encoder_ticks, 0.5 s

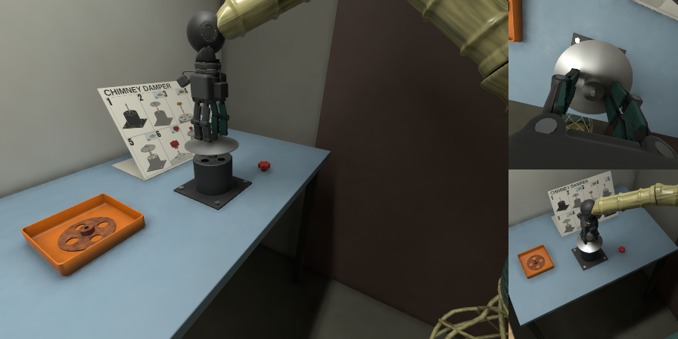R joints 139 32 27 94 133 63 50, 791 -295 178, 0 0 -100, -35 -93 0, 56. Torso joints 559. Camera 570 289 375, 15 -88 -45, -98 -18 3
3626,2410,2360,3120,3556,2769,2612,56,559

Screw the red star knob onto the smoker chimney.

3685,2426,2348,3125,3577,2815,2655,56,559
